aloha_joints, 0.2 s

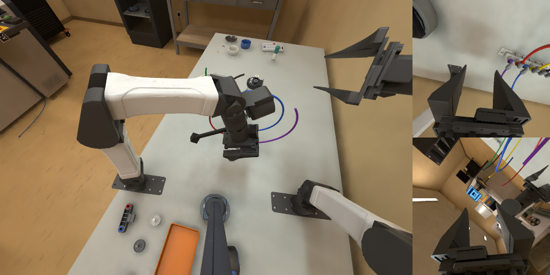R joints -10 -34 90 77 27 -96, 263 -204 382, 49 81 -32, -61 6 -79, 60. L joints 69 10 93 59 81 -22, 178 -36 125, -4 -35 -94, 100 -4 -3, 60. Camera -74 12 599, 53 8 -85, 14 -99 -1
[1.199, 0.169, 1.622, 1.027, 1.406, -0.377, 0.80, -0.181, -0.599, 1.575, 1.350, 0.478, -1.676, 0.80]

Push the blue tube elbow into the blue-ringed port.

done
